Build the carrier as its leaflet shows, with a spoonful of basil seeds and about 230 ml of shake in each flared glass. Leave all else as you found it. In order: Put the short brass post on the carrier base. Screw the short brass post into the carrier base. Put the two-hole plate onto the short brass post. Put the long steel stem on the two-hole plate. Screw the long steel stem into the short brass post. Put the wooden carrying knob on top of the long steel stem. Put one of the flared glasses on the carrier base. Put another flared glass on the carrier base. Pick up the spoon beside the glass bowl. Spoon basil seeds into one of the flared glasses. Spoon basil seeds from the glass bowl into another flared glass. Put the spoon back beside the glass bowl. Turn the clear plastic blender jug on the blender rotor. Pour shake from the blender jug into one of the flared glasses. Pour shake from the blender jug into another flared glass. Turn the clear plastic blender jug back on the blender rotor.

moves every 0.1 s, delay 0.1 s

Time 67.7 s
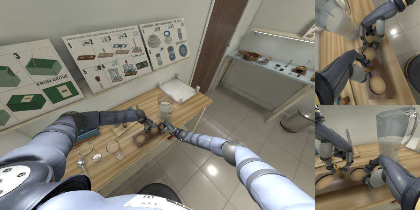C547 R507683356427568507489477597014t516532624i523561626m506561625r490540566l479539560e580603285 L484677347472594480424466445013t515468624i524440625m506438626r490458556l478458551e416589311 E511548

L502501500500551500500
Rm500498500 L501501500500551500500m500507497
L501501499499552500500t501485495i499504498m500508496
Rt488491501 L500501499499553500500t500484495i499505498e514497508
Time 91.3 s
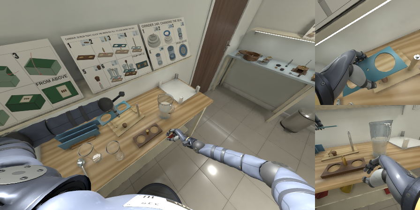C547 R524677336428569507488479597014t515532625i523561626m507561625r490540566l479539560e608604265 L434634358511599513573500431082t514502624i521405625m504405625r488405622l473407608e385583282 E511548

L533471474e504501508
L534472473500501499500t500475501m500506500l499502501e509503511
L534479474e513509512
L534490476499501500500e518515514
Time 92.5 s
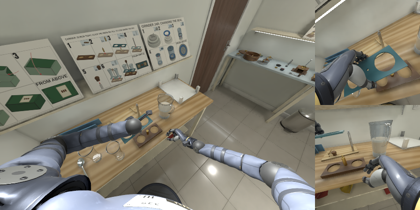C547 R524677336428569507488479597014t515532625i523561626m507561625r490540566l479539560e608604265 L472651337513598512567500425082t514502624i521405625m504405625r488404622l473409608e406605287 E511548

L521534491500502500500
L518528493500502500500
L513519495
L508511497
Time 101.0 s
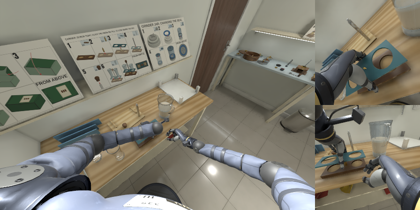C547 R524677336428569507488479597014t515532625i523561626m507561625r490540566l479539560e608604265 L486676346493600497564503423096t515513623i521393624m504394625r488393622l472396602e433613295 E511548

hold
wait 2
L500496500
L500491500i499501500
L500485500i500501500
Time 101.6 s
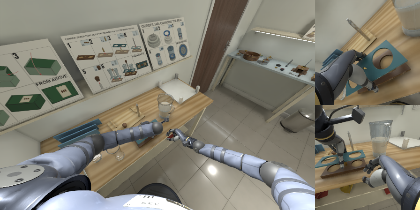C547 R524677336428569507488479597014t515532625i523561626m507561625r490540566l479539560e608604265 L486674346493600497564503423096t515513623i521394624m504394625r487393622l472396602e432613295 E511548

L500481500e495494506
L500480500i500499500e495493507
L500481500
L500485500
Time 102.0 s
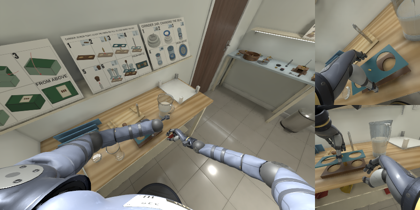C547 R524677336428569507488479597014t515532625i523561626m507561625r490540566l479539560e608604265 L486667346493600498564503423096t515513623i521394624m504394625r487393622l472396602e431610298 E511548

L500491500
L500496500
hold
hold
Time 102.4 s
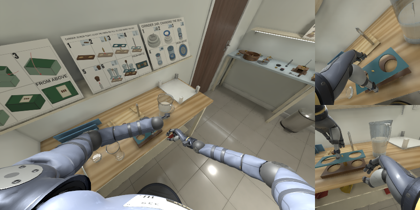C547 R524677336428569507488479597014t515532625i523561626m507561625r490540566l479539560e608604265 L486663346493600497564503423096t515513623i521394624m504394625r487393622l472396602e430610298 E511548

hold
Li501500500r500502500
Lr500521500l501508504
Li502500500m501500500r501549487l503535506
Li502500500m502500500r502562458l507560488
Lr502543449l506556459
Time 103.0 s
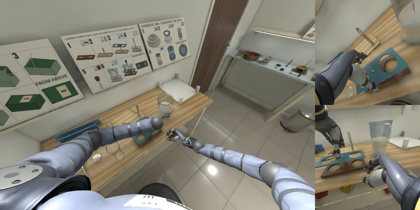C547 R524677336428569507488479597014t515532625i523561626m507561625r490540566l479539560e608604265 L486663346493600497564503423096t515513623i522395625m505394625r488430617l474418609e430610298 E511548

Lr501518462l502530455
Ll501506471
Lr501500497l501499489
L499499500t500496501i500504500m500504500r501499495l501499495
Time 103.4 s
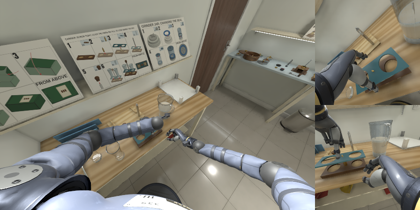C547 R524677336428569507488479597014t515532625i523561626m507561625r490540566l479539560e608604265 L486663346492600497564503423096t516513623i523396625m506394625r489461571l478462563e430610298 E511548

L499496503500501500500t499488502i500511501m500512500
L497492508499502499500i500510500m500512500
L496486514499502499500t500487501m500512500
L494480520499503499500t500490500i501506499m500512500
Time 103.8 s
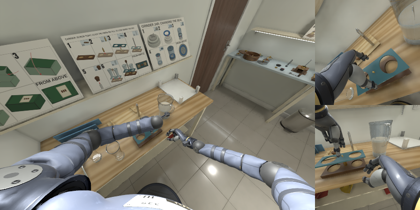C547 R524677336428569507488479597014t515532625i523561626m507561625r490540566l479539560e608604265 L485661348493600496563502422080t515502625i523408626m506405625r490459566l479461559e429608300 E511548

L491475525499505498500t500491500i501510500m500512500
L488473531499506498500t500491500i500511500m500512500
L486473535499506498500t500491500i500511500m500512500e488479514
L483474538499507498500t500492500i500511500m500505500
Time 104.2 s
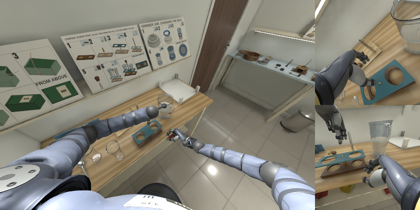C547 R524677336428569507488479597014t515532625i523561626m507561625r490540566l479539560e608604265 L480649362496600495556498417053t515489625i524420626m506422625r490459566l479461559e424601305 E511548

L480479540500508497500t500491500i500505500m500505500
L478484539501508497500t500501500i500501500m500501500
L477490536502507498500t501491499i499506499m500508499r500500499l500500499
L479494533503506498500t500497500i500503500m500502500r500501500l500500501
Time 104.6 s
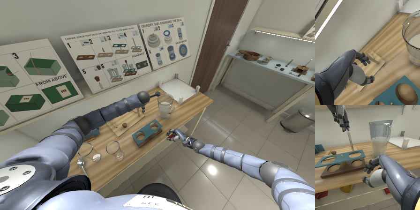C547 R524677336428569507488479597014t515532625i523561626m507561625r490540566l479539560e608604265 L472642377498600495547497412043t515484625i524425626m506426625r490459566l479461559e419594308 E511548

L481498527503505499500t501490498i500505499m500504499r500500499l500501500
L484501521503505499500t500499500i500499500m500498500r499500500l500500501
L489502514i500499500
L493501509501502500500
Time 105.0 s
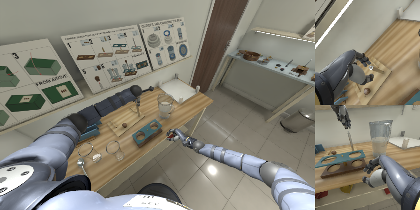C547 R524677336428569507488479597014t515532625i523561626m507561625r490540566l479539560e608604265 L464642388500600499540499408032t516477624i524429625m506429625r490460566l479461560e416592308 E511548

L497500504501501500500
hold
Lr501500500
hold
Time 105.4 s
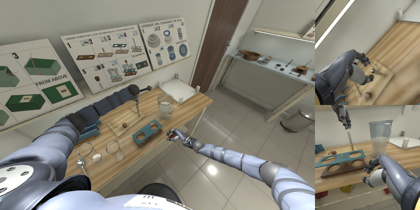C547 R524677336428569507488479597014t515532625i523561626m507561625r490540566l479539560e608604265 L463642389500600500539500408035t515478625i524428625m506428625r490460566l478461560e416591308 E511548

hold
L500505500
L500510500
L500516499e501502499
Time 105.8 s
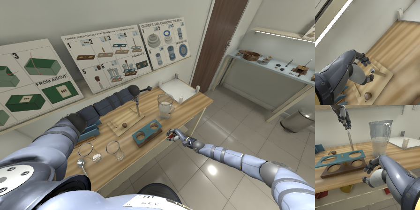C547 R524677336428569507488479597014t515532625i523561626m507561625r490540566l479539560e608604265 L463645389500600500539500408035t515478625i524428625m506428625r490460566l479461560e417592308 E511548

L499520499
L499520500
L500518500
L500513500
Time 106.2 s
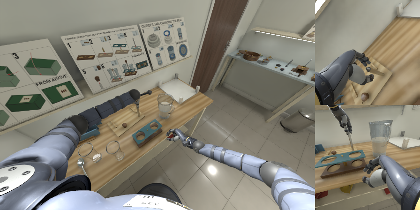C547 R524677336428569507488479597014t515532625i523561626m507561625r490540566l479539560e608604265 L463652389500600500539500408035t515478625i524428625m506428625r490460566l479461560e418594307 E511548

L500508500
hold
hold
Lt500495500i500504500m500504500
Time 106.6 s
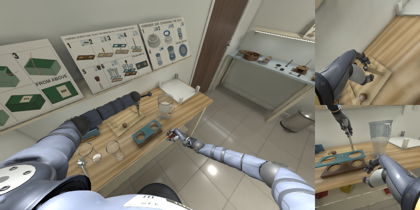C547 R524677336428569507488479597014t515532625i523561626m507561625r490540566l479539560e608604265 L463654389500600500539500408035t515478625i524428625m506428625r490460566l479461560e418595306 E511548

Li500505500
Lt500495500i500505500m500504500
Lt500495500i500505500m500504500
Lt500495500i500505500m500504500
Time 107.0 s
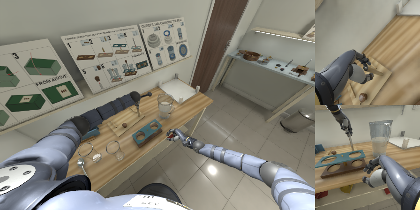C547 R524677336428569507488479597014t515532625i523561626m507561625r490540566l479539560e608604265 L463654389500600500539500408023t516472625i524435625m506433625r490460566l479461560e418595306 E511548

Lt499495500i500505500m500504500
Lt499496500i500505500m500504500
Lt500495500i500505500m500504500
Lt500495500i500505500m500504500
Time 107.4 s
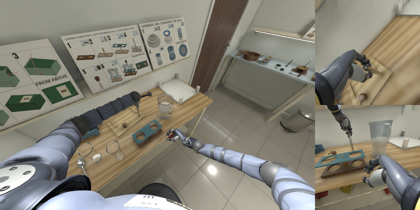C547 R524677336428569507488479597014t515532625i523561626m507561625r490540566l479539560e608604265 L463654389500600500539500408014t515467625i524440626m506437625r490460566l479461560e418595306 E511548

Lt500499500i500506500m500505500
Lt500496499i500502500m500501500
Lt501491497i499503498m500502498r500500499l500500498
Lt502486496i499503498m500503498r500500497l501500497
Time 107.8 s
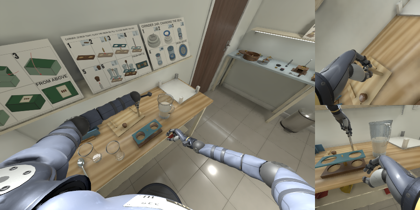C547 R524677336428569507488479597014t515532625i523561626m507561625r490540566l479539560e608604265 L463654389500600500539500408012t515467625i524442626m506439625r491460566l478461559e418595307 E511548

Li499505498
Lt501488496i499506498m500506498r500500497l501499497
Lr499500497
Li498507498l500500498
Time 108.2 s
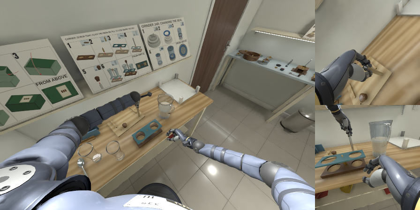C547 R524677336428569507488479597014t515532625i523561626m507561625r490540566l479539560e608604265 L463654389500600500539500408010t515465624i524441625m507438625r490460562l479460556e418595306 E511548

L500500500r500500497l500500498
hold
Li499506498r500499497l500499498
Re500494508
Lr500499498l500499498
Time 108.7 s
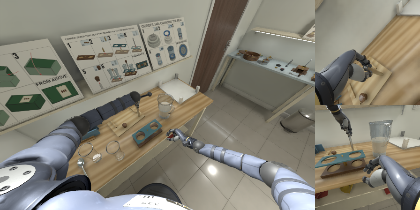C547 R524678335428569506488479597014t515532625i523561626m507561625r490540566l479539560e608603266 L463654389500600500539500408010t515465624i524442626m507439625r490459558l478459553e418595307 E511548

Re500490513
Re499488516 Lr500499498l500499498
R500500498
R501501495499502501500 L500498500
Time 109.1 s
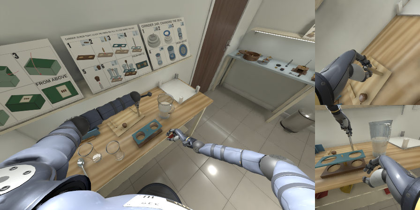C547 R524677335428569507488478597014t515532625i523561626m507561625r490540566l479539560e608599270 L463654389500600500539500408010t515465624i524442626m507439625r490458556l478458551e418595306 E511548

R503501488499505503500 L500495499
R504500481499509505500e509510477 L500492499
R506500475499512505500e510510473 L500489499
R506500473499514506500e509503484 L501487497500499500500
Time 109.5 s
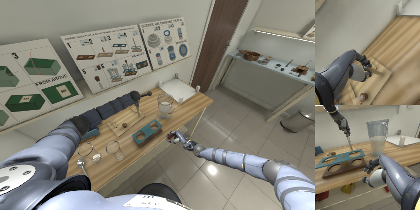C547 R525678330426566513499480598014t515532625i523561626m507561625r490540566l479539560e611603261 L463652389500600500539500408010t515465624i524442626m507439625r490458556l478458551e418594306 E511548

R507502477499515506500e504494504 L502485494500496500500
R509503485500517505500e498492514 L505485491500494500500
R509503495502518503500e491496516 L508485485500490500500
R507503504503517501500e486501517 L512485478500486500500
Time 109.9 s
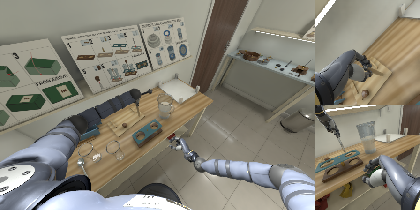C547 R529678322426560530524481595014t515532625i523561626m507561625r490540566l479539560e611601264 L464646386500600500545500411010t515465624i524442626m507439625r490458556l478458551e417594307 E511548

R503503512504516500500e480504519 L514484472499483500500
R497503517504516499500e473506520 L516483469499482500500
R488502520504517500500e465509520 L516484470500482500500
R479502523504518501500e458513518 L514485471499482500500
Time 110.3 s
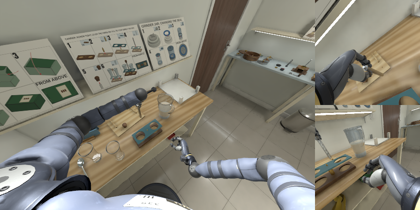C547 R529680330438557553549476584014t515532625i523561626m507561625r490540566l479539560e600603273 L471638373500600501568500427010t515465624i524442626m507439625r490458556l478458551e422596307 E511548

R475502522503516502500e457514515 L513487474499484500500
R477500519502514502500e462511510 L514487476499486500500e508484515
R479500516501512502500e465510506 L514488477499486500500e500455529
R481501515501511502500e466510503 L512488477499485500500e500442533
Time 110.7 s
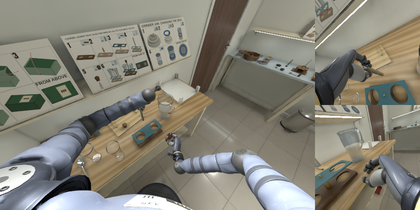C547 R520680338449554567566475570014t515532625i523561626m507561625r490540566l479539560e584608277 L478633362501600501583500444010t515465624i524442626m507439625r490458556l478458551e426589314 E511548

R481501515502511501500e466510501 L510489475499485501500t502489497r499499500e506446527
R486500511501509501500e473507499 L509493477499486501500e511461519
R491499506501505501500 L509498480498488500500e512477511
R497500502500502500500 L507504486498492500500e509489506
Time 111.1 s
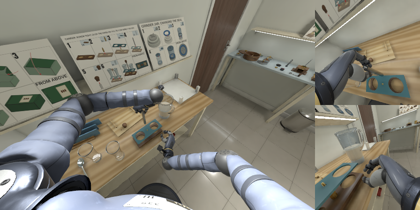C547 R515680343456551574575475562014t515532625i523561626m507561625r490540566l479539560e573612277 L481630354500600501592501460010t515465624i524442626m507439625r490457556l478458551e429572322 E511548

R499500500 L505507492499496500500e507493504
L503507496e503496502
L501505498e501497501
L500503499e501497501
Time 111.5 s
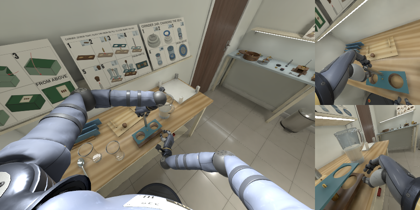C547 R514680343457552574575475561014t515532625i523561626m507561625r490540566l479539560e572612277 L483633350500600500594500465010t515465624i524442626m507439625r490457556l478458551e431570323 E511548

hold
hold
hold
L500500500
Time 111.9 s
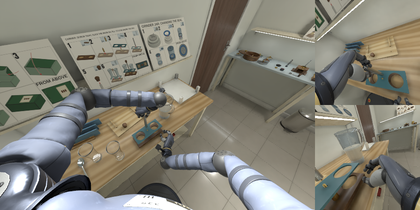C547 R514680344457552574575475561014t515532625i523561626m507561625r490540566l479539560e572612277 L483633350500600500594500465010t515465624i524442626m507439625r490457556l478458551e431570323 E511548

hold
hold
hold
R498500503
R495501507
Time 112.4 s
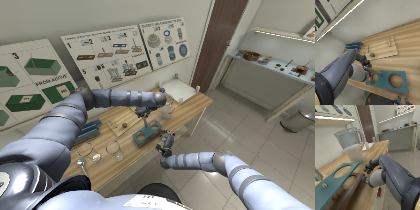C547 R514680344457552574575475561014t515532625i523561626m507561625r490540566l479539560e572612277 L483634350500600500594500465010t515465624i524442626m507439625r490457556l478458551e431570323 E511548

R490503513
R488505516
R489506513
R494507507
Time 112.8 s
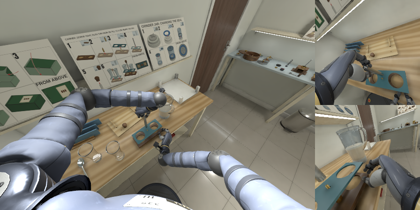C547 R509682350457552574575475561014t515532625i523561626m507561625r490540566l479539560e564612277 L483634350500600500594500465010t515465624i524442626m507439625r490457556l478458551e431570323 E511548

R498508503e492507492
R500509500e494508490
R501509499t498499500e495507492
R501509499t497498500m499500501e497506493
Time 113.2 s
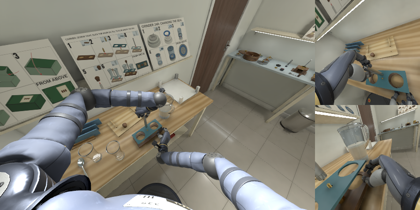C547 R508684352457550575575474560013t518534624i523561626m507562624r490540566l479539560e561615276 L483633351500600500594500465010t515465624i524442626m507439625r490457556l478458551e431570324 E511548

R501509500t496497501
R502509500t495497501m498499502
Rt495496501
Rt494496500
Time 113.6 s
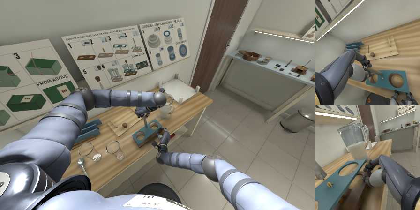C547 R508684352457550575575473560013t517534624i523561626m507561625r490540566l479539560e562615275 L483633351500600500594500465010t515465624i524442626m507439625r490457556l478458551e431570324 E511548

Rt494496500
Rt494496500
Rt493496500m498500502
Rt493495500
Rm498500502
Rt493495501 L501501500
Rt492495501 L503502498e504496502
L505503495499500501500e507495503
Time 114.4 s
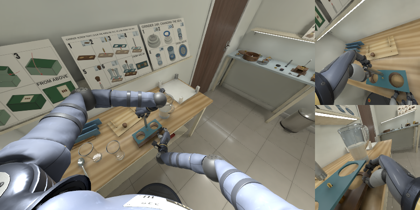C547 R508683352457550576575473560013t516533624i523561626m506561625r490540566l479539560e562615275 L483634350500600500594500465010t515465624i524442626m507439625r490457556l478458551e432570324 E511548

L506503493e507495503
L505503495499500501500e507494503
Rt491495501 L503502499e506493503
hold
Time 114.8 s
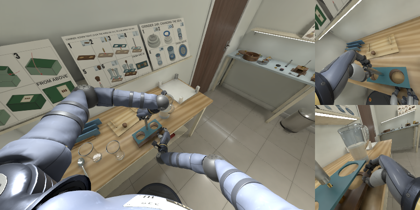C547 R508683352457550575575474560013t516533624i523561626m506561625r490540566l479539560e562615275 L485634347498600499594501465010t515465624i524442626m507439625r490457556l478458551e434567326 E511548

Rt491494500 L500501502
L500501502
Rt490493500
hold
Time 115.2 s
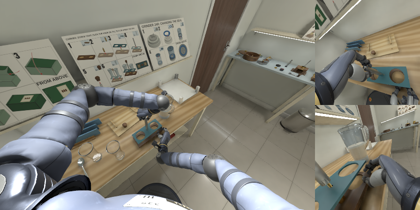C547 R508683352457550575575474560013t516533624i523561626m506561625r490540566l479539560e562615275 L485634347499600499594501465010t515465624i524442626m507439625r490457556l478458551e435567326 E511548

hold
hold
Rm499501501 L500501503
Rt489494500 L500502504
L500502505
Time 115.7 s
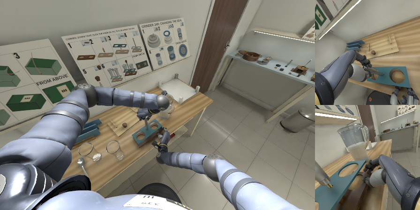C547 R508683352457550575575474560013t516533624i523561626m506561625r490540566l479539560e562615275 L485634347499600499594501465010t515465624i524442626m507439625r490457556l478458551e435567326 E511548

Rt489493500m499501502
hold
Lt502489497m499506497
hold
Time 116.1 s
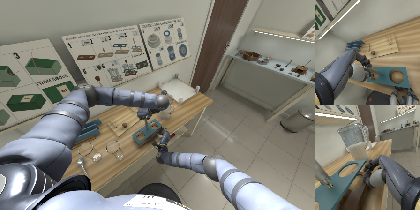C547 R508683352457550575576474560013t516533624i523561626m506561625r490540566l479539560e562615275 L485635347499600499594501465010t515465624i524442626m507439625r490457556l478458551e435567326 E511548

Rt488493501m499502502 L500502503
L500503502e501496501
Rt488493500 L500504502e502492502
L500505503e503493502
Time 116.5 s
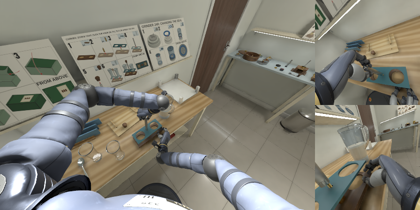C547 R508683352457550575576474560013t516533625i523561626m506561626r490540566l479539560e562615275 L485635347499600499594501465010t516465625i524442626m506439625r490457556l478458551e435565326 E511548

Rt487492500m500502501 L500506503e502497501
Rt487492500 L500507503
L500507502
L499507502
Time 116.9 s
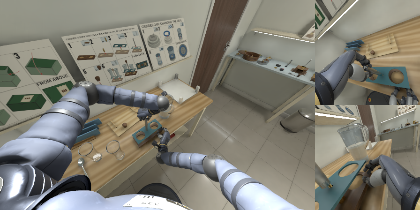C547 R508683352457550575576474560013t516533624i523561626m506562625r490540566l479539560e562615275 L485636348499600500594501465009t516465625i524442625m506440624r490457556l478458551e436565327 E511548

Rt486491500
hold
Lt499489496m500504499
L500503502
Rt485490500 L500498502
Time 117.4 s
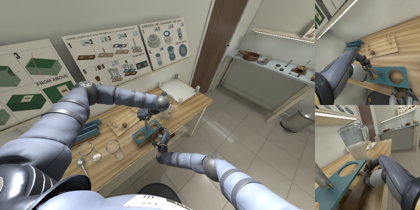C547 R508683352457550575576474560013t516533624i523561626m506562625r490540566l479539560e562615275 L485637348499600500594501465009t516465624i524443625m506440624r490457556l478458551e436565327 E511548

L500496502
hold
Rt485489500
Rt484489500
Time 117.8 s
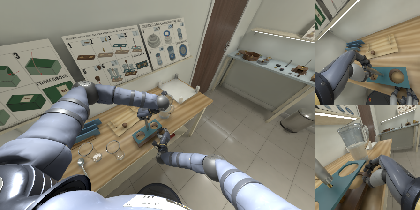C547 R508683352457550575576474560013t516534624i523561626m506562625r490540566l479539560e562615275 L485635347499600499594501465009t515465624i524443625m506439625r490457556l478458551e436564327 E511548

hold
hold
hold
Rt483488500
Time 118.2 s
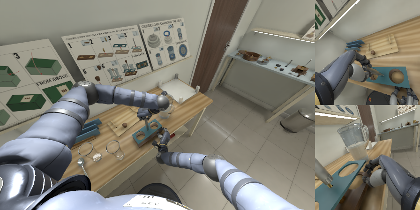C547 R508683352457550575576474560013t516533624i523561626m506562625r490540566l479539560e562615275 L485635347499600499594501465009t515465624i524443625m506439625r490457556l478458551e436564327 E511548

hold
Rm499501502
Rt483488499
hold
Rt483488499m499501501 L500501502500500502500e506494502
L501502502501500503500e510492503
L502502502501500503500e508495502
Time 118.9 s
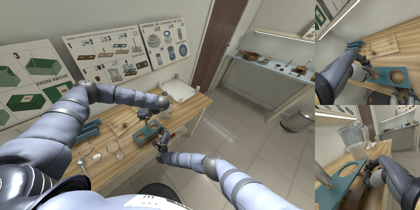C547 R508683352457550575576474560014t515532624i523561626m506561626r490540566l479539560e562615275 L485636347496600500594504465009t515465624i524443625m506439625r490457556l478458551e438562327 E511548

L501502502500500502500e505497501
L500502502500500501500e503497501
Rt484489500 Lt499490497m500506498
hold
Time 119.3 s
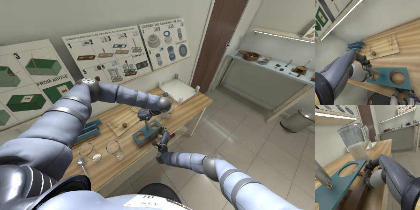C547 R508683352457550575576474560014t515532624i523561626m506561626r490540566l479539560e562615275 L485636347494600501594505465009t515465624i524443625m506439625r490457556l478458551e439561328 E511548

Rt485489501 L500500503
hold
hold
Rm500501500
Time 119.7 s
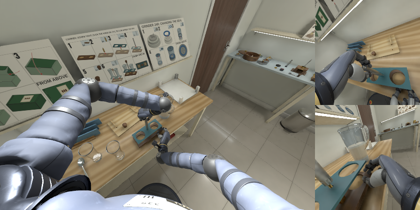C547 R508683352457550575575474560013t515533624i523561626m506562626r490540566l479539560e562615275 L485636347494600501594505465009t514465624i524443625m506439625r490457556l478458551e439561328 E511548

hold
Rt485488500
Rt485488500
L500501502
Rt486488500 L499501502
L498501502
Rt486487500m499500500
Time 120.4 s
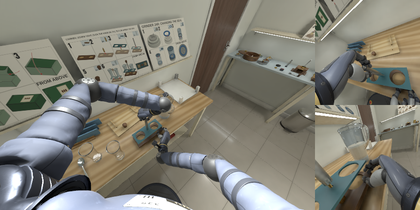C547 R508683352457550575575475560014t516533624i523561626m506562625r490540566l479539560e562615275 L485636347494600501594505465009t514465624i524443625m506439625r490457556l478458551e439561327 E511548

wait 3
Rm500499501
hold
Rt487488501
hold
hold
L500502502
L500503502
